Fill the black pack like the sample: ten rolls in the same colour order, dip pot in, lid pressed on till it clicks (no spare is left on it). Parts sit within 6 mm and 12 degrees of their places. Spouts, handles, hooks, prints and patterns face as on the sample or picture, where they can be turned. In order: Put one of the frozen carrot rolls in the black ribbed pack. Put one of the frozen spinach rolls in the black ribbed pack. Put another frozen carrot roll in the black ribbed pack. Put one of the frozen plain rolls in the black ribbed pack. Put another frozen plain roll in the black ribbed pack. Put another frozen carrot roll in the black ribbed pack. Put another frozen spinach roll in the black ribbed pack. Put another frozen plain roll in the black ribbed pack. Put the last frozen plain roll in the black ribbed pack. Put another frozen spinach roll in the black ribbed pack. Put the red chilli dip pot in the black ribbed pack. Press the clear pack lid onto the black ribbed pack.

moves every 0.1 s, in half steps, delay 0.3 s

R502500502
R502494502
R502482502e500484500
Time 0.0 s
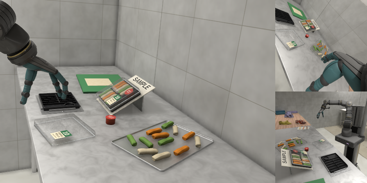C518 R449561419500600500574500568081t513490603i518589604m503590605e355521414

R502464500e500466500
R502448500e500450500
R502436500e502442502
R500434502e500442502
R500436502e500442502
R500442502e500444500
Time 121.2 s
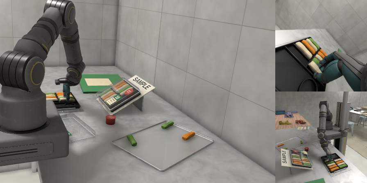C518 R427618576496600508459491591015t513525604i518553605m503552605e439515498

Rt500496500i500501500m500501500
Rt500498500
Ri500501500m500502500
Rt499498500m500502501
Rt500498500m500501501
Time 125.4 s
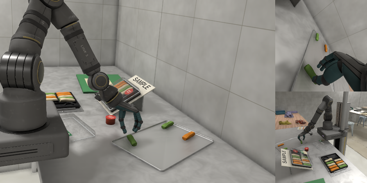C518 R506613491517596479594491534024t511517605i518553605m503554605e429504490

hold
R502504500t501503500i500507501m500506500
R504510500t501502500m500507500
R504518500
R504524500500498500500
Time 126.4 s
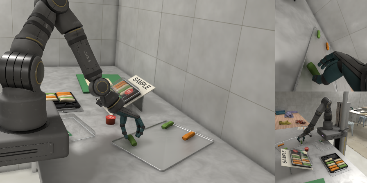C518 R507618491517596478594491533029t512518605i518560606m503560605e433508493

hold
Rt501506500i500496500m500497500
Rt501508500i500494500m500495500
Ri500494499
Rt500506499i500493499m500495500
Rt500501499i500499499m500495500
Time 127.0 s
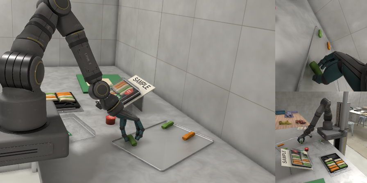C518 R506620491517596478594491533025t513521605i518558606m503559605e434510495

Rm500495500
Rt500505499i499498500m500500499
Rt500508499i499496500
R502496500t500507499
R500476500t500505499i500496499m500499500
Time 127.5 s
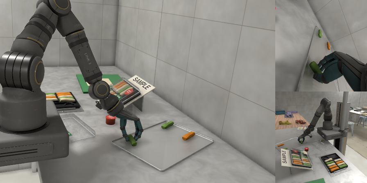C518 R506620491517596478594491533018t513523605i518554605m503553606e434510495

R494454506500498500500
R473434525500490500500
R449426549500478500500
R426434574500466500500
R410450588500458500500
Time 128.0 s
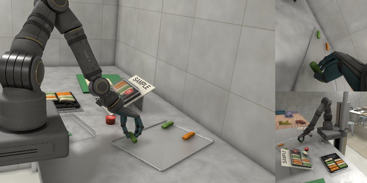C518 R505615492517596478594491534016t512526605i518554606m503554605e430506491

R404468594500454500500
R404480594500452500500
R406490588500450500500
R410496584502450500500
R412498578502448500500
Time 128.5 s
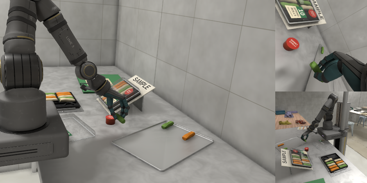C518 R488605509522596484581491558015t512526605i518554606m503554605e414499482

R414498576502448500500
R414498572502448500500
R417500570500450502500
R417500568500450502500
R417500566500450502500
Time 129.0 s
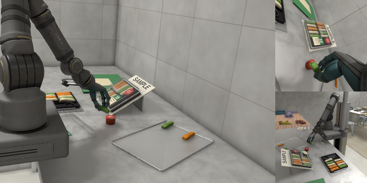C518 R472604523527596492558490581015t512526605i518554606m503554605e411497477

R415498566502448500500
R415498564502448500500
R411498564502448500500
R409498564502450502500
R405498566502450502500
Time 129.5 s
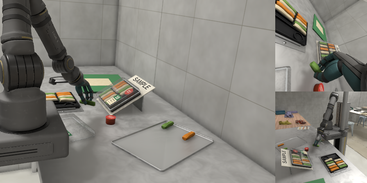C518 R455604537528596502527490596015t512526605i518554606m503554605e412496475

R403500566500450502500
R397502570500448502500
R390508572500450502500
R384516572502452502500
R385526570502456502500e483538550
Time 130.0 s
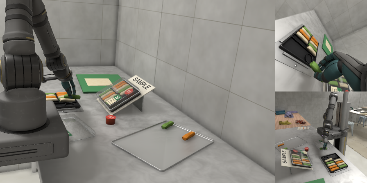C518 R436604551525596512493490599015t512526605i518554606m503554605e414496477

R401544560502466500500e475546555
R423558546502474500500e471552555
R453560527e477550548
R480552512e483540536
R494534502500498502500e490524522
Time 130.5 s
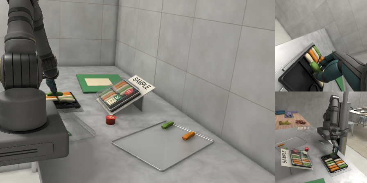C518 R413609565521596519463490592015t512526605i518554606m503554605e413502485

hold
hold
R502500500
hold
hold
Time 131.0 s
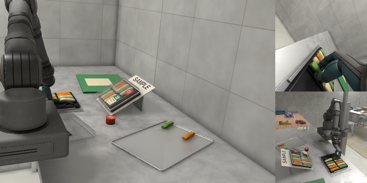C518 R409618567519596520459489591015t512526605i518553605m503554605e409509492

hold
hold
R504498500
hold
hold
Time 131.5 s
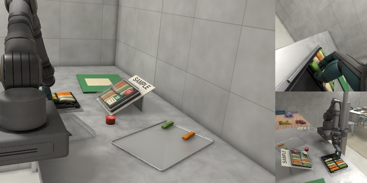C518 R409618567519596520459489591015t512526605i518553605m503554605e409509492

hold
hold
hold
hold
hold
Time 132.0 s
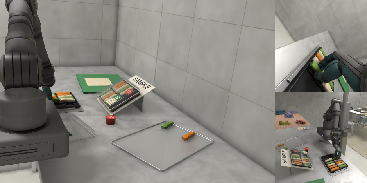C518 R409618567519596520459489591015t512526605i518553605m503554605e409509492

hold
hold
hold
Rt501500500i500501500
Rt500497500i500501500m501499500
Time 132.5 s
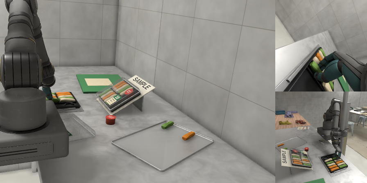C518 R409618567519596520459489591015t512526605i518553605m503554605e409509493

Rt500496500i500499500
Rt500496500i500499500
Rt500496500
Rt499496500
Rt499496500i500501500m499500500
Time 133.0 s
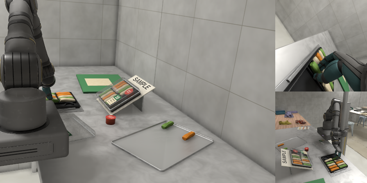C518 R409618567519596520459489591018t512523605i518553605m504553605e409509493

Rt499496500i500501500
hold
hold
hold
R502488500
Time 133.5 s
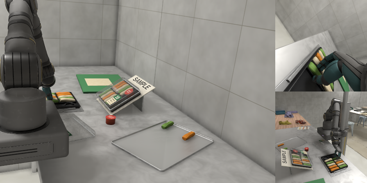C518 R409618567519596520459489591023t511517605i518553605m503553605e409509493

R504480502
R508478514
R513484526
R517490536
R521496538
R523500530
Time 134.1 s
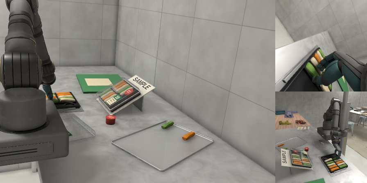C518 R410615569519596520459489591025t511516605i518553605m503553605e411508492

R526502523
R526502515
R524502511
R520500506
R516500504
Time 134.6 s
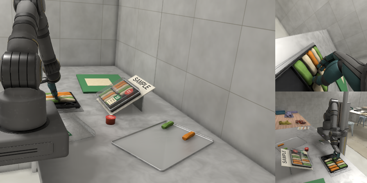C518 R414615575519596520459490591025t511516605i518553605m503553605e415510495

hold
hold
hold
hold
R506480496t502501500i500509500m500509500
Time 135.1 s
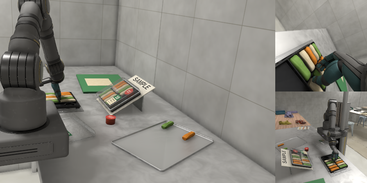C518 R417615577519596520459489591025t511516605i518553605m503553605e418511496

R514462488t502495500i500514500m500515500
R537450465498502502500t501489500i500518500m500518500
R561452441496504504500t500489500i500514500m500514500
R582462422494506506500i500508500
R596474412492506508500
R602484408490508510500e571464441
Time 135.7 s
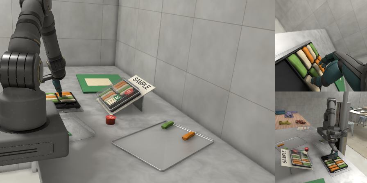C518 R420610574519596519460490591047t513510605i518569606m503569605e421507493

R606490408490510512500
R610494410488510512500
R612496414488512514500
R618500418488512514500
R620500423488512514500
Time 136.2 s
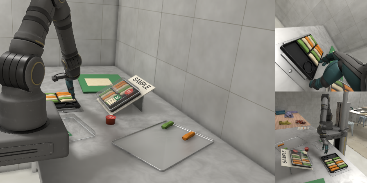C518 R439606557514598513465492593057t512505605i518574605m503575605e434499482

R622504427490510512500
R623504431490510512500
R623510435490508510500
R619514441492508510500
R599520454494506508500
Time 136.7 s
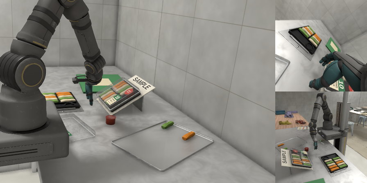C518 R462605542506600505473497596057t512505605i518574605m503575605e445497474

R573524466
R542520481
R520512490
R508504496
hold
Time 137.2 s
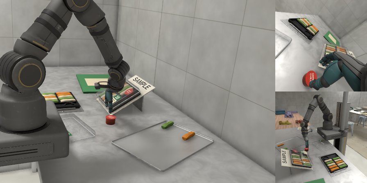C518 R482609532500600500478500597057t512505605i518574605m503575605e453501474

hold
hold
hold
hold
R498498500
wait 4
R500518498
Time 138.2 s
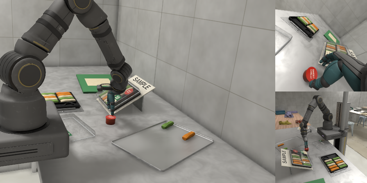C518 R483610531500600500478500597057t512505605i518574605m503575605e455502475

R500536498
R500548498
R502544498
R500530498
hold
hold
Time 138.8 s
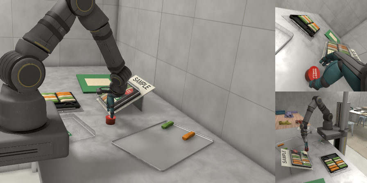C518 R483614531500600500478500597057t512505605i518574605m503575605e457504476

hold
hold
Rt500504500i500496500m500495500
hold
Ri500496500m500495500
Rt500503500i500496500m500495500
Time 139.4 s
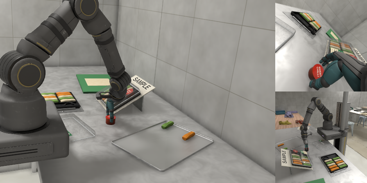C518 R483618531500600500478500597057t512505605i518574605m503575605e459506477

Rt500503500i500495500m500495500
Rt500503500i500495500m500495500
Rt500504500i500495500m500495500
Rt500504500i500495500m500495500
Rt500499500i500495500m500499500
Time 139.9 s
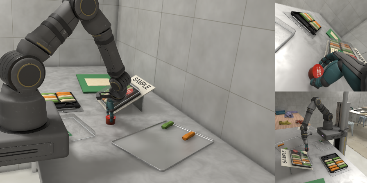C518 R483618531500600500478500597045t512509605i518568606m503567605e459506477

Rt500501500i500499500
Rt501506499i500497499m500498499
Rt501511499i500496499m501497499
R502488498t501509499
R502466498t500509499i500494499m500496499
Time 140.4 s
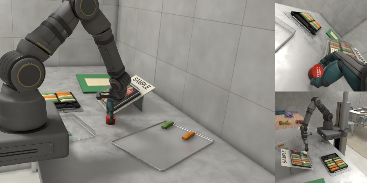C518 R483618531500600500478500597040t512510605i518562606m503563605e459506477

R496440504500502500500
R486416516498504500500
R465416539498510500500
R441434567500516500500
R416460588500524502500
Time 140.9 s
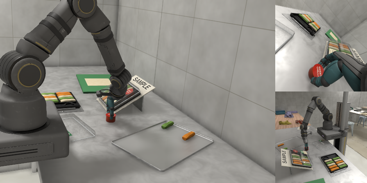C518 R483614531500600500478500598038t513512605i518562605m503562605e457504476

R402478598500528502500
R392488596500532500500
R386494592502534500500
R380500581502536500500
R376504575502536500500
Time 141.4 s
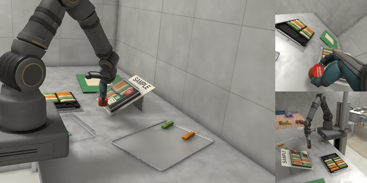C518 R471602544500600499489501599038t513512605i518562605m503562605e446498475

R377512563500532500500e475514533
R383518554500528500500e483520538
R403526540500522500500
R429532529502514500500
R460530517502508500500
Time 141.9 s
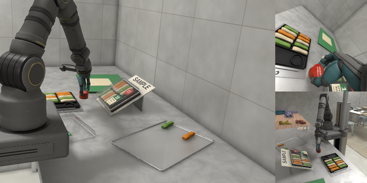C518 R447603560500600500513500599038t513512605i518562605m503562605e438499481

R480520508502504500500
hold
hold
hold
hold
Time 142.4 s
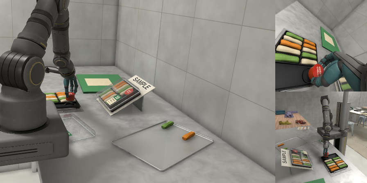C518 R433609566500600500524500597038t513512605i518562605m503562605e436503488

hold
hold
R504498498
hold
R504500498
R504500498
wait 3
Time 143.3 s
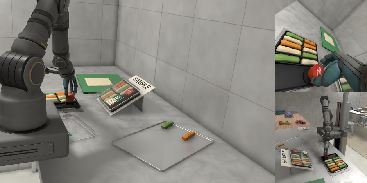C518 R433609566500600500524500597038t513512605i518562605m503562605e436503488

R498514500496500486500
R496526500493500474500
R494532500493500474500
R494526500
R496516500500500498500
R496512500502500508500
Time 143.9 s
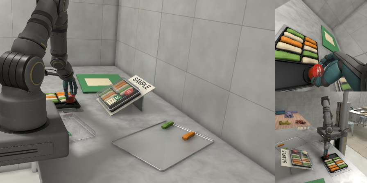C518 R433612566508600498524500597038t513512605i518562605m503562605e435505490

R502512498506500518500
R510514496506500522500
R512510496506500520500
R508506496
hold
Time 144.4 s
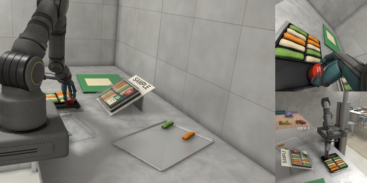C518 R432616566505600499524500597038t513512605i518562605m503562605e436507492

hold
hold
hold
Rt501504500i499497500m500498500
Rt500499500i500499500m500499500
Ri500501500m500501500
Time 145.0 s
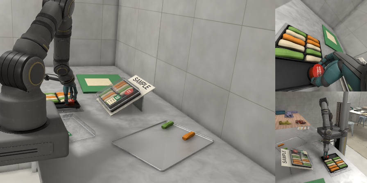C518 R433617566500600500524500597038t513512605i518562605m503562605e439508492

Rt500499500i500502500m500502500
Rt500498500i500503500m500503500
Rt500497500i500503500m500503500
Ri500503500m500504500
Rt500499500i500504500m500504500
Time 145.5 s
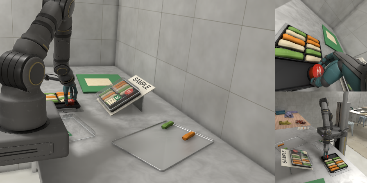C518 R433617566500600500524500597041t513510605i518564605m503564605e439508492

Rt500501500
hold
R502490500
R502478500
R500458500
R500440498m501500500
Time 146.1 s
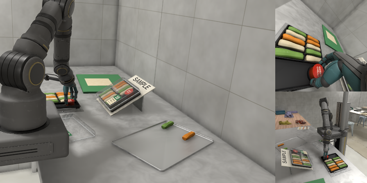C518 R433616566500600500524500597048t513509605i518569605m503569605e439508492

R500432498
R502434498
R502450498
R500470498e490486484
Re494494494
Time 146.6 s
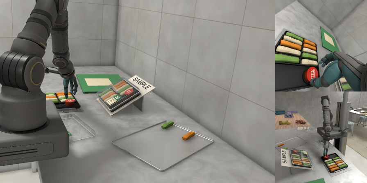C518 R433607566500600500524500597048t513509605i518569605m504569605e435503488

hold
hold
hold
B497501500
B490504500
B479509500
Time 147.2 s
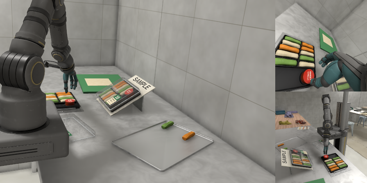C518 R432602566500600500524500597048t513509605i518569605m504569605e433500484

B467514500
B457518500
B449521500
B442523500
B437525500
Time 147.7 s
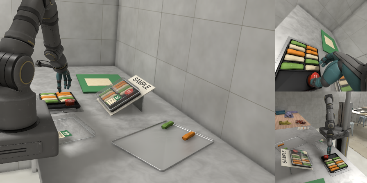C518 R422603566500600500524500597048t513509605i518569605m504569605e425500484

B435527500
B435527501
B437526501
B441524500
R504498498 B448521500
